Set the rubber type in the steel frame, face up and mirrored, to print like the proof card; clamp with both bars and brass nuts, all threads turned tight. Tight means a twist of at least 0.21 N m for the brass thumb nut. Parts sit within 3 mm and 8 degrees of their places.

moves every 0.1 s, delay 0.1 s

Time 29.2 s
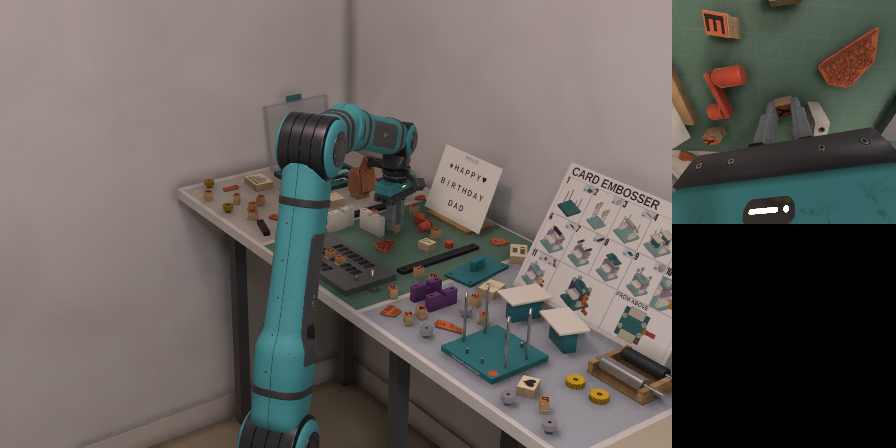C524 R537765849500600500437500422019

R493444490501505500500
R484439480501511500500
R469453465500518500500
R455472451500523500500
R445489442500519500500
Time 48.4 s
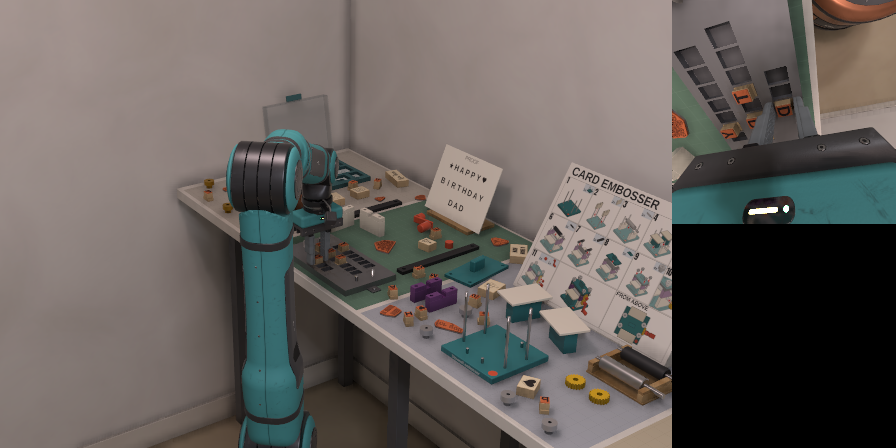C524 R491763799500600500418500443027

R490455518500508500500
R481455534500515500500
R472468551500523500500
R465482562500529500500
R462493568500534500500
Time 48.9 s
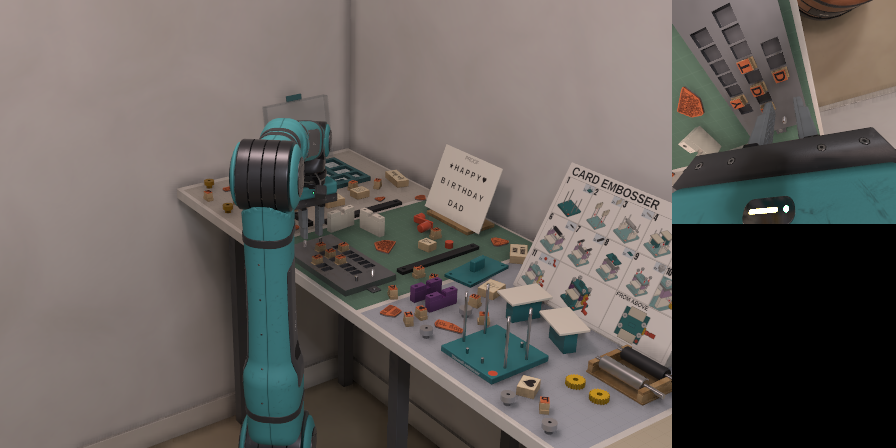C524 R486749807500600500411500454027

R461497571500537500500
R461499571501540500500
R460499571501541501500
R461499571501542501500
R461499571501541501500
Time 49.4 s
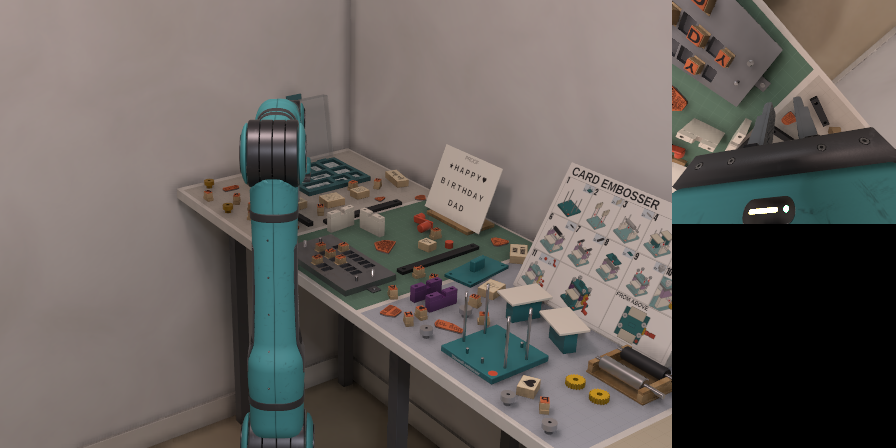C524 R471748836501600500400501504027

R461500571500540500500
R461500570500537500500
R462502568501533500500
R465504564501529500500
R472509550501522500500
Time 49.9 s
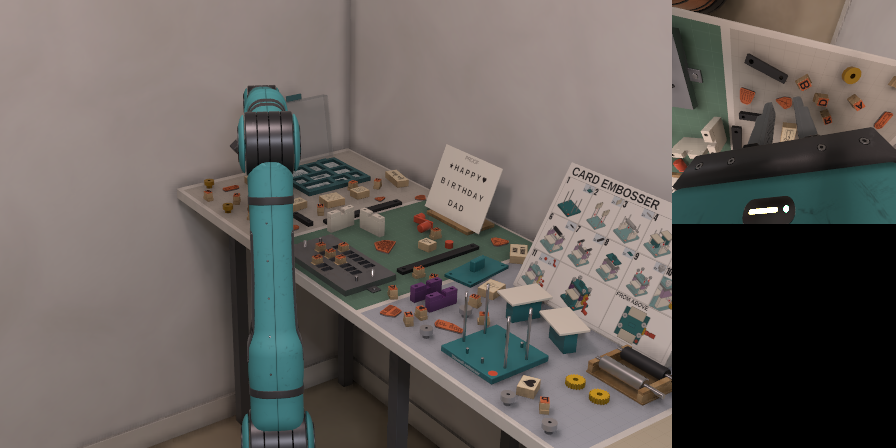C524 R455748865500600499417501555027

R481514534501515500500
R490512517
hold
hold
R500499500
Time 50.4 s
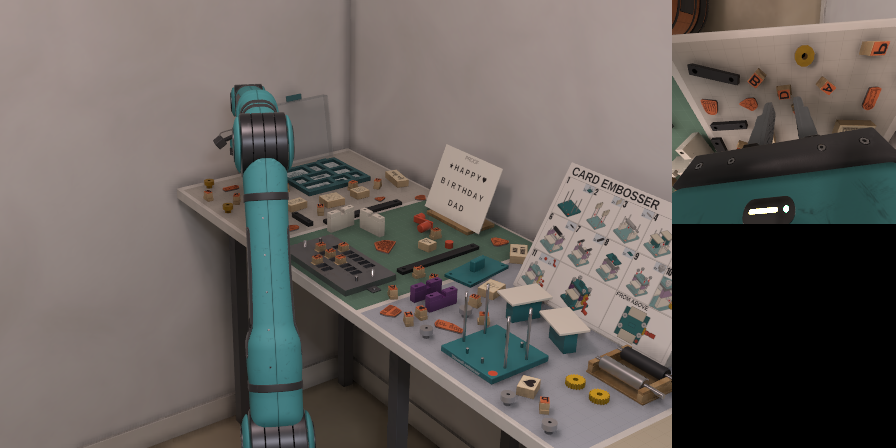C524 R447752879501600500430500571027

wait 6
R501498498
hold
hold
hold
hold
R501510498500507500500
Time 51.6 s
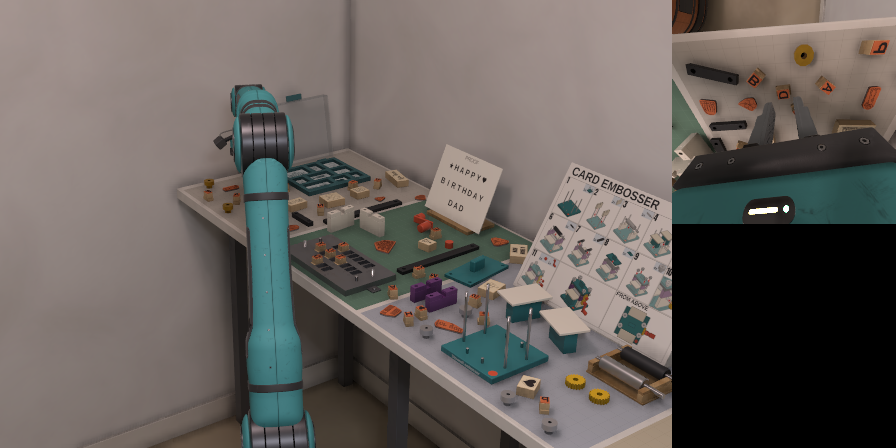C524 R447752879500600500430500571027

R502520498500513500500
R502527498500513500500
R501526498500509500500
R500521498
R500516498
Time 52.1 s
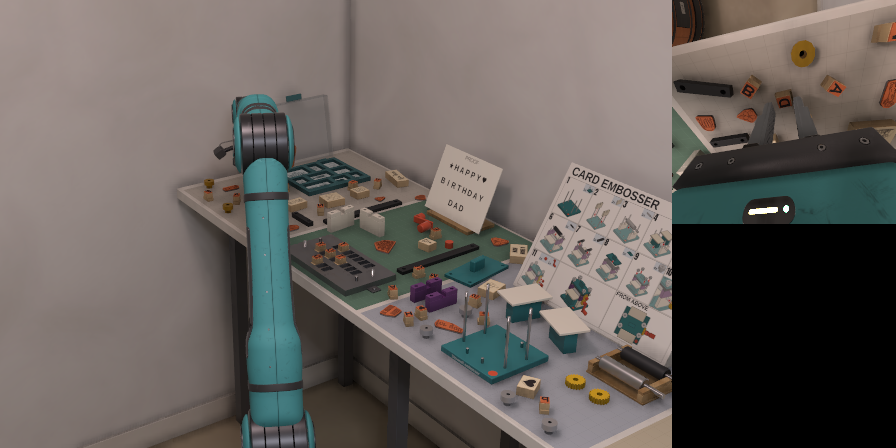C524 R448761879500600500440500580027

R500510499
hold
hold
hold
hold
R500498499500500500473
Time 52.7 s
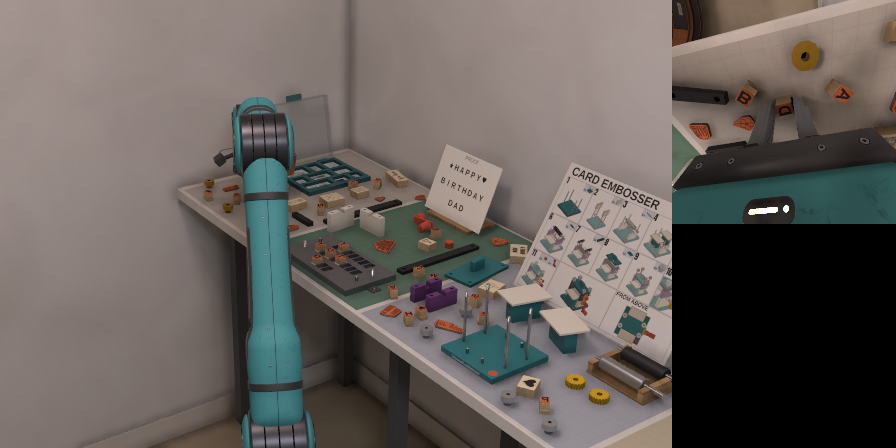C524 R448765879500600500440500580027

hold
hold
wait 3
R501481499
R502464497500501501500
R507446487500505501500
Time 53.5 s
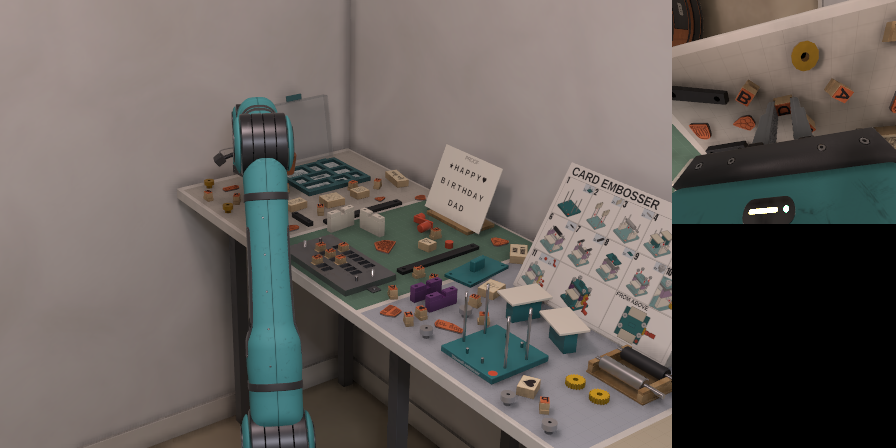C524 R448764879500600500440500580019

R514441473500511500500
R524453454500519500500
R533470439500526500500
R538487430500532500500
R541495426500537500500
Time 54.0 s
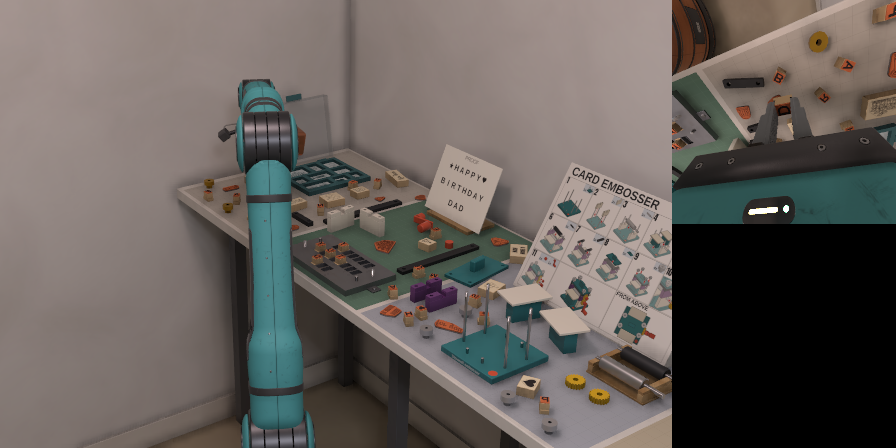C524 R454745867500600500455500590019

R541498425500540499500
R541499424499543499500
R541499423499544499500
R541499423499545500500
R542499424500544500500
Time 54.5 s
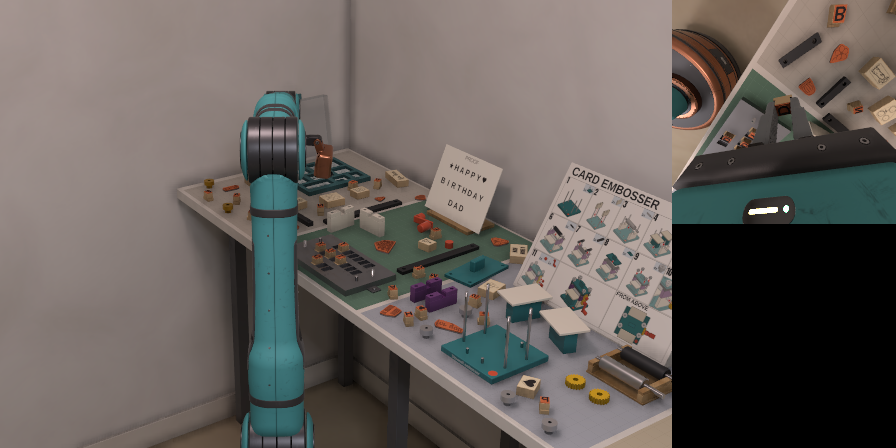C524 R471744838500600500510500600019

R541499424500543500500
R541499424499540499500
R541501424499538499500
R539511429499533499500
R534521437499528500500
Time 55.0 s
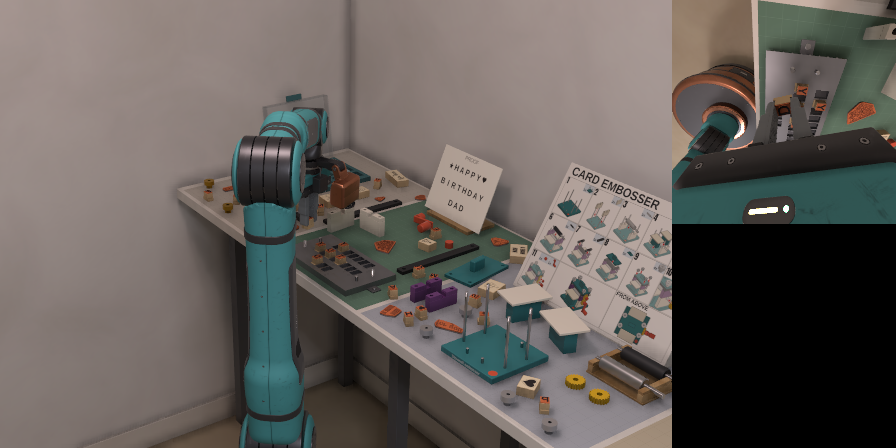C524 R487744807500600501563500578019

R524530455499519500500
R514531473499512500500
R506523488
hold
hold
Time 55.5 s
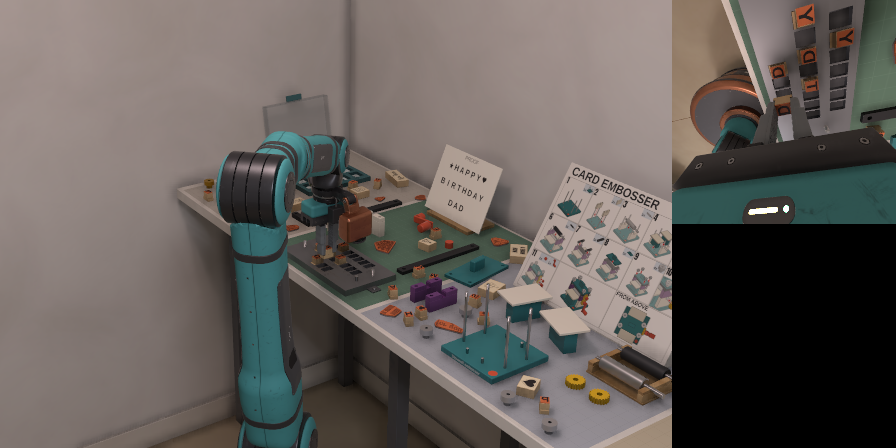C524 R497755790500600500582501558019

R500500499
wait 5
R499499500
hold
hold
hold
R499507499
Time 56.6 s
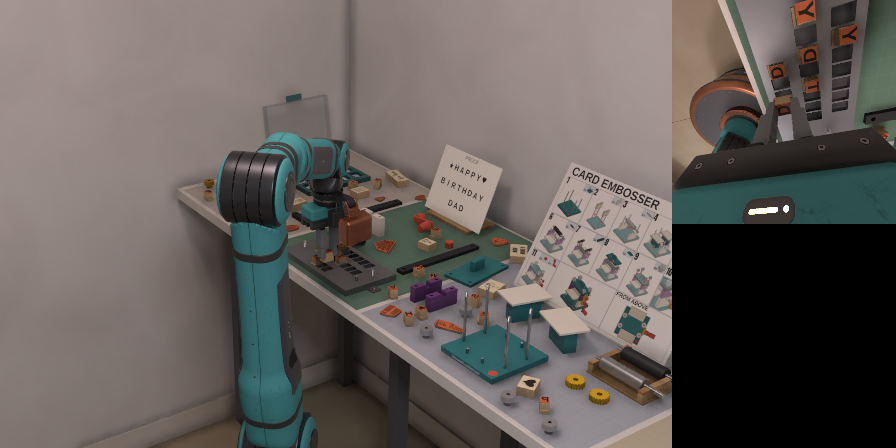C524 R497756790500600500582500557019

R499513499
R499516499
R500515499
R500512499
R500510499
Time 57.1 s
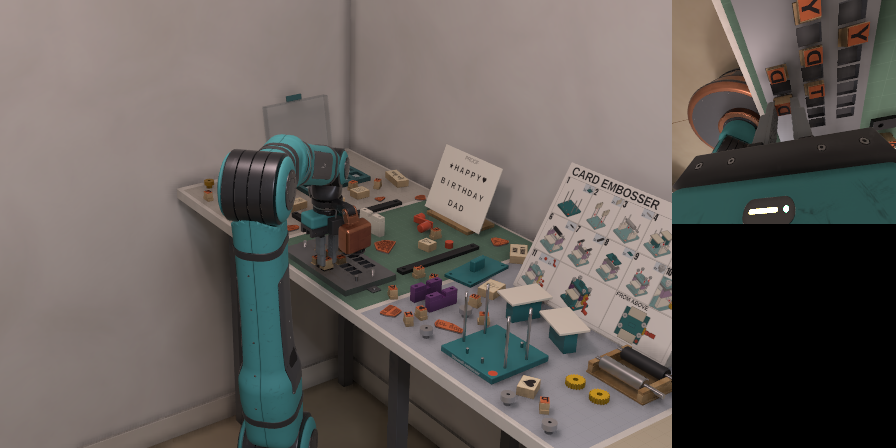C524 R497761790500600500582500557019

R500507499
hold
hold
hold
R499499500500500499510
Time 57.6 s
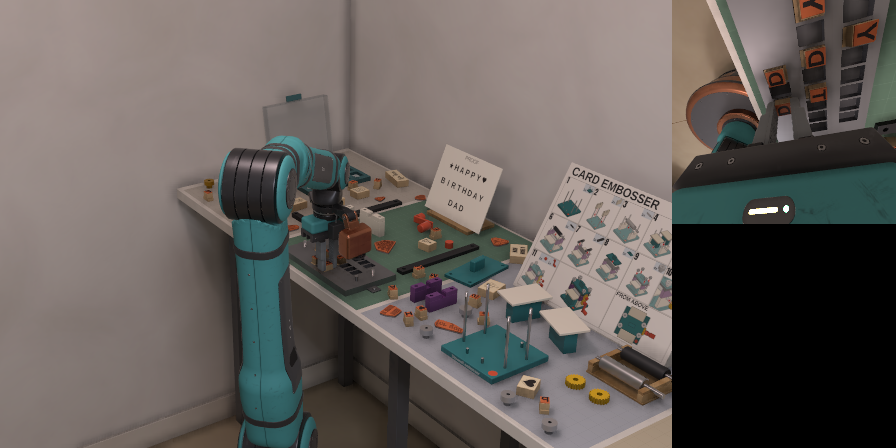C524 R497763790500600500582500557019

R499499500500500500508
hold
R500499499
hold
hold
R499483500
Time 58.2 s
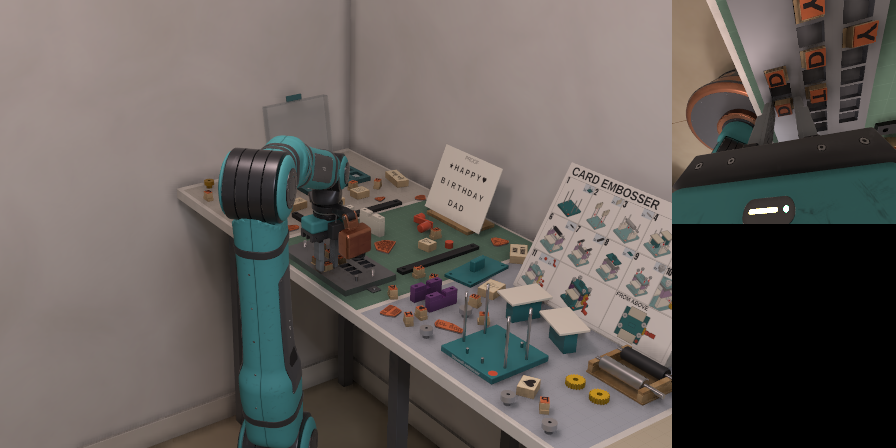C524 R497763790500600499582501557027

R497468504
R489456518501496499500
R479456534501492500500
R469468551500488500500
R463482562500486500500
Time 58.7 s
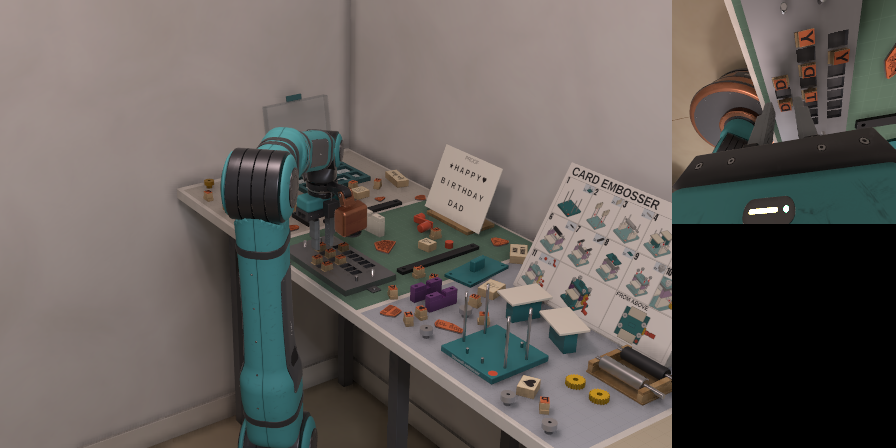C524 R493751797500600500579500561027

R459493568500484500500
R458498570500482500500
R457499570500480501500
R457499570501479501500
R457499570501479501500
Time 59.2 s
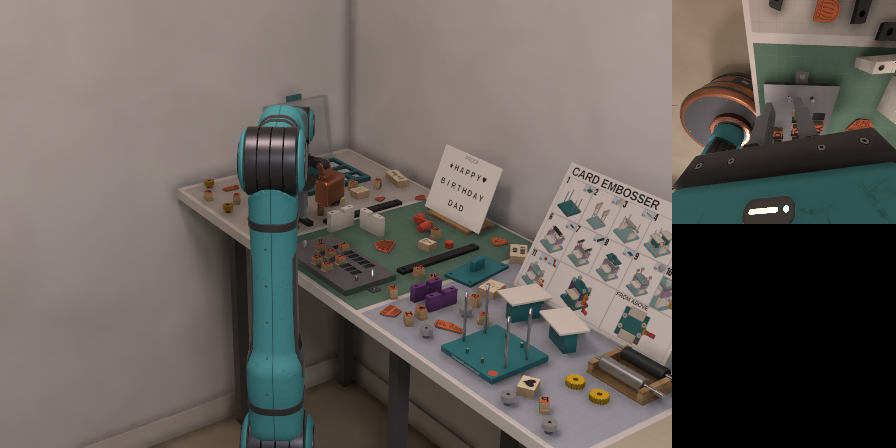C524 R477748824501600499562500578027

R458500570501479501500
R458500570501478500500
R458500570501478500500
R458499570501479500500
R458499570501480501500
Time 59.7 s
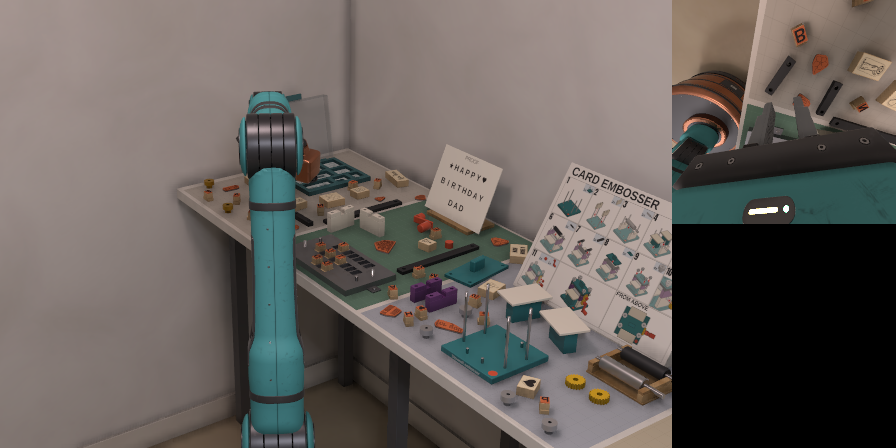C524 R459748853501600500536500593027

R459499570500481501500
R459500570500482501500
R460502568501484501500
R462505563501486501500
R470510549501489500500
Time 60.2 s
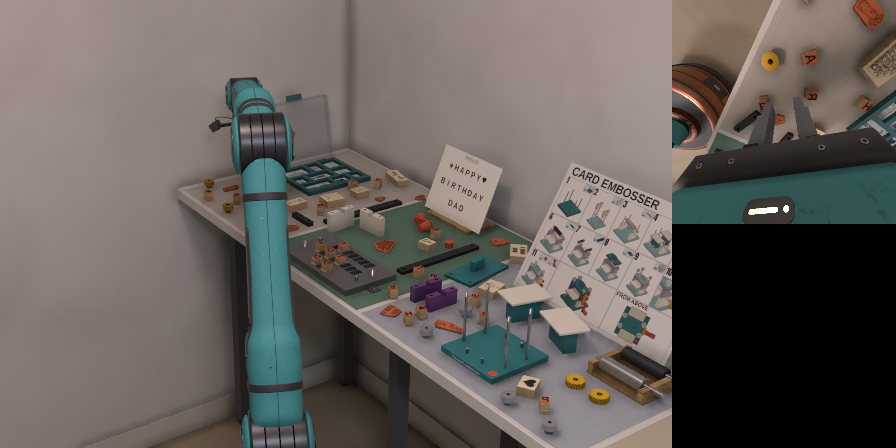C524 R443748881500600499511501599027

R479514533501493500500
R489511517
R496505507
R499501502
hold
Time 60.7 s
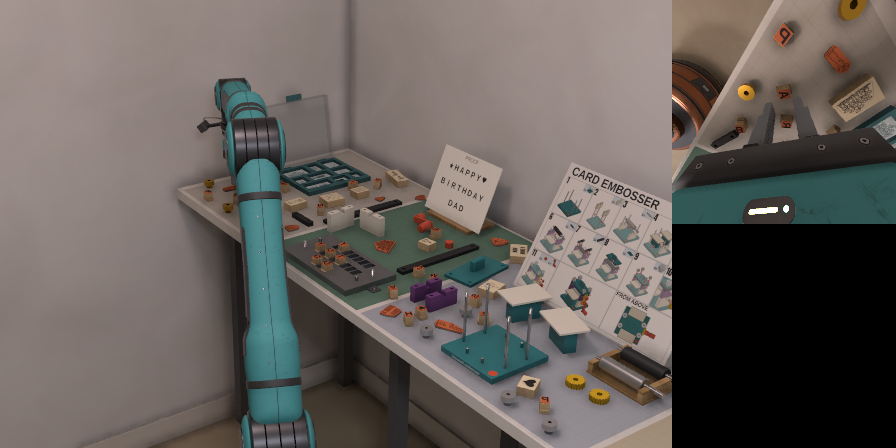C524 R436752892500600500503500600027

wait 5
R501497498
hold
hold
hold
hold
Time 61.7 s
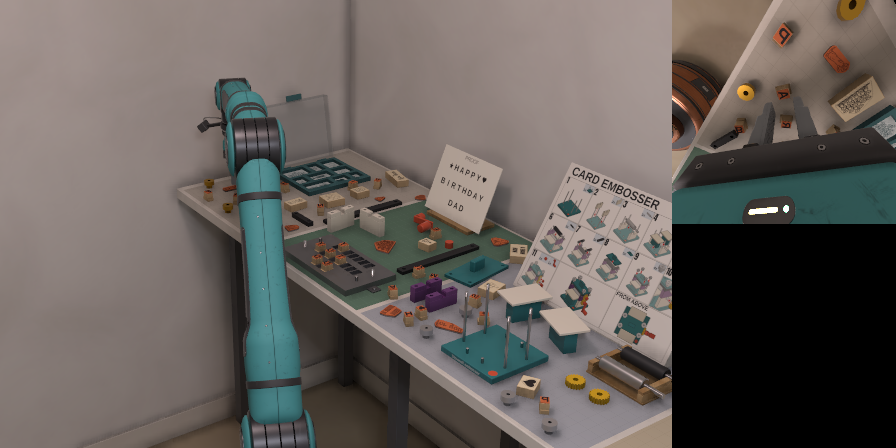C524 R436752892500600500503500600027

R501510498
R501521498
R501527498
R501526498
R501521498
R501517498
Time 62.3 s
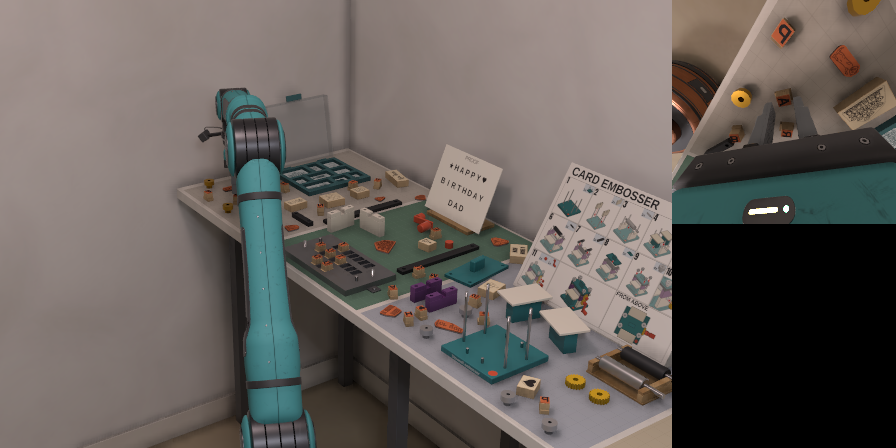C524 R436760892500600500503500600027

R500510499
hold
hold
hold
hold
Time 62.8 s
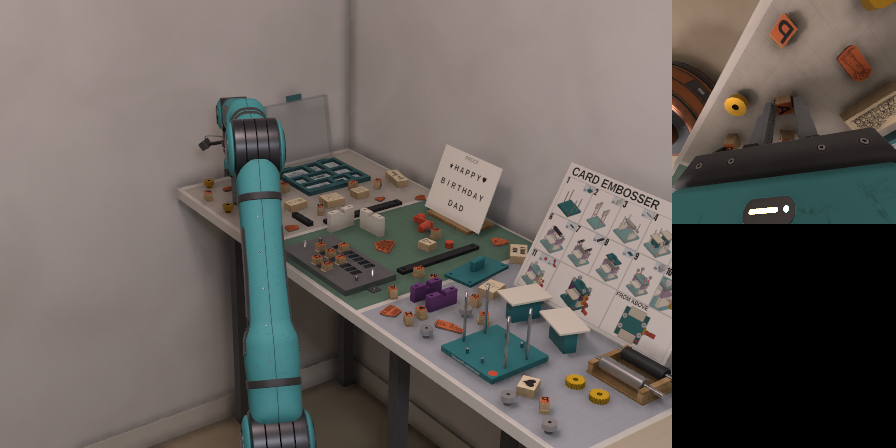C524 R436765892500600500503500600027

R500499499500500500473
hold
hold
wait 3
R501482499
R502464497500501500500
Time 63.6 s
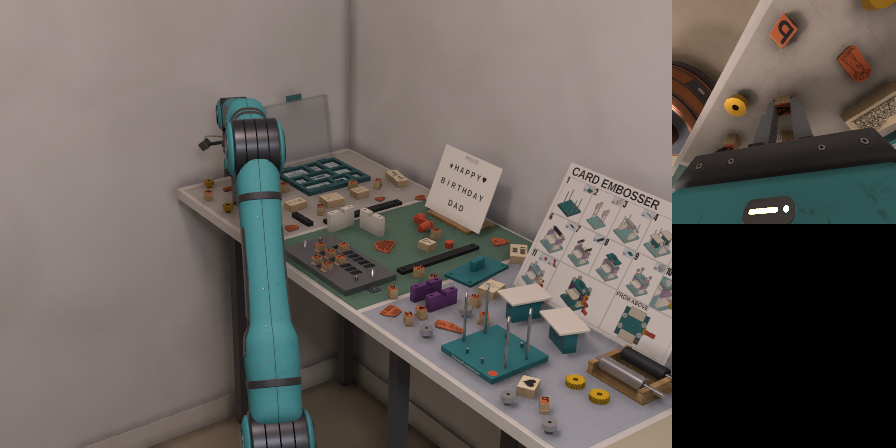C524 R436765892500600500503500600019

R509446488500503500500
R517440475500507500500
R529452458500511500500
R539470444500515500500
R546487435500519500500
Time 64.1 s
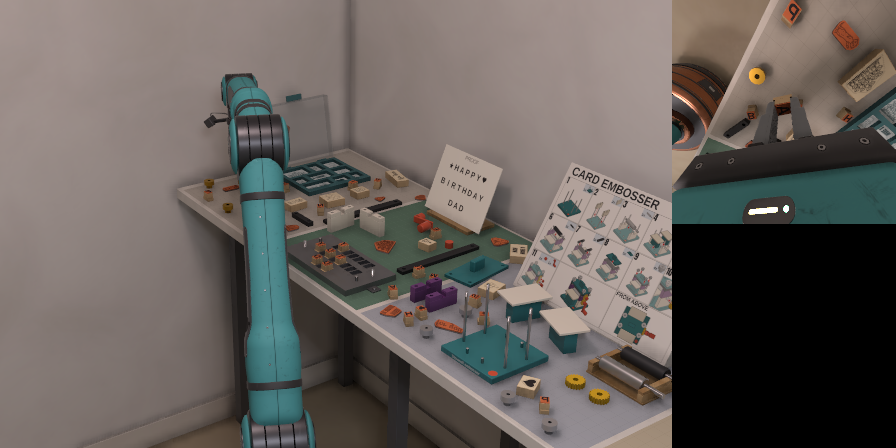C524 R442746884500600500512500599019

R549494432500521500500
R550497431500523500500
R549498430499524500500
R549499430499525500500
R550499430499526499500
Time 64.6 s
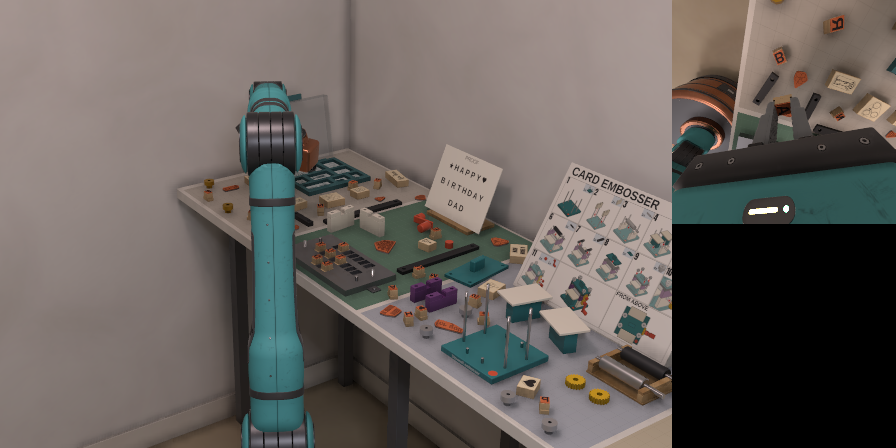C524 R462744857500600500541500591019

R550499430499526499500
R550498430500525499500
R550498430500523500500
R549500431500521500500
R546511435499519500500
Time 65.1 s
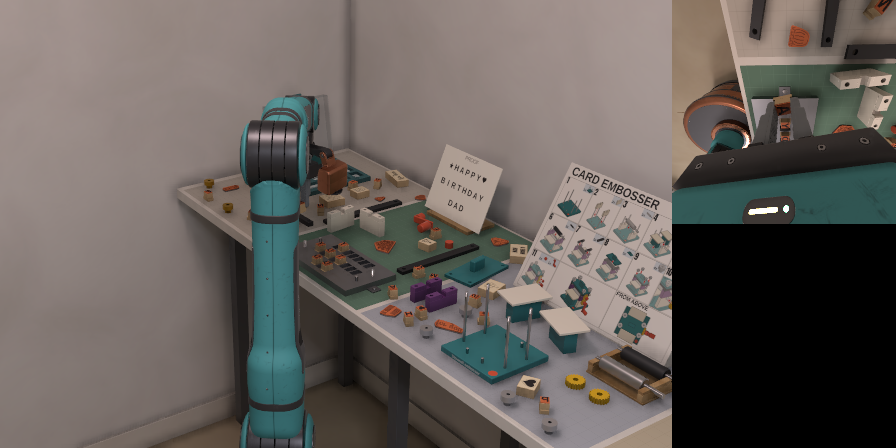C524 R482744830500600501570500572019

R540522443499516499500
R529530459499511499500
R517530476
R507522489500503499500
hold
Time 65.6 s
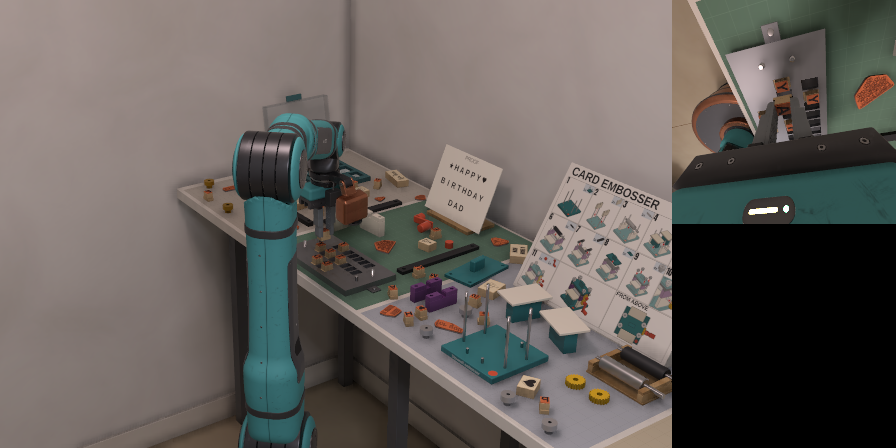C524 R495754812500600500581500558019

R501503498500501500500
hold
hold
hold
hold
hold
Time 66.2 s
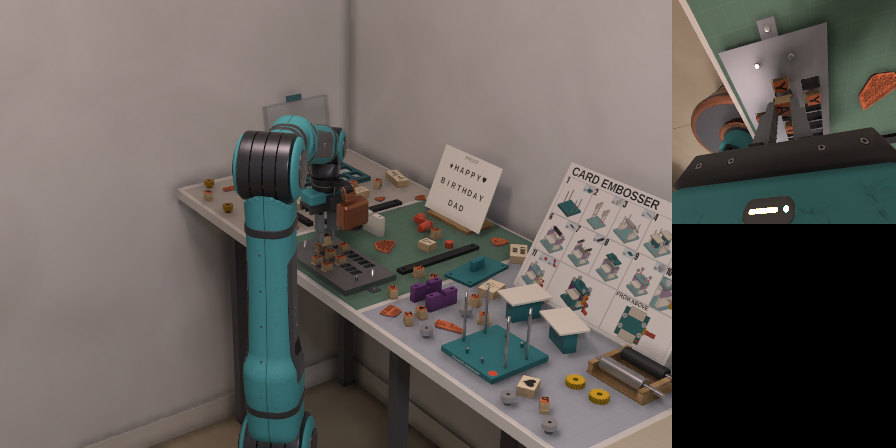C524 R495756811500600500582500557019

hold
R499500500
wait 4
R500505498
R500512498
R501515498
